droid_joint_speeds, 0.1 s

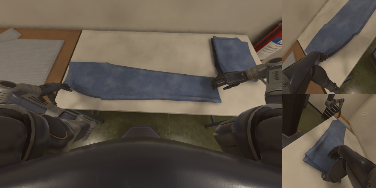R joints 70 63 -68 36 93 -105 -122, 396 -492 868, 0 11 -99, 5 99 11, 58, tips 15 11 124, 21 83 126, 4 83 125, -12 84 122, -28 86 109. L joints 44 21 19 96 23 -111 -75, 327 459 879, -15 5 -99, -91 38 15, 96, tips 15 12 123, 21 -106 124, 4 -106 125, -13 -107 122, -28 -104 102. Torso joints 621. Base. Head 0 66. Camera 92 -1 1458, 40 0 -91, 0 -100 0

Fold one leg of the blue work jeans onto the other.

[-0.23, 0.04, 0.04, -0.43, 0.04, -0.03, -0.19, 0.40, 0.000, 0.000, 0.000, 0.000, 0.000, 0.000, 0.000, 0.000, 0.000, 0.000, 0.000, 0.000, 0.000, 0.000, 0.000, 0.00, 0.00, 0.00, 0.00, 0.00, 0.00, 0.00, 0.00, 0.000, 0.000, 0.000, 0.000, 0.000, 0.000, 0.000, 0.000, 0.000, 0.000, 0.000, 0.000, 0.000, 0.000, 0.000, 0.000, 0.000, 0.000, 0.00, 0.00, 0.00]
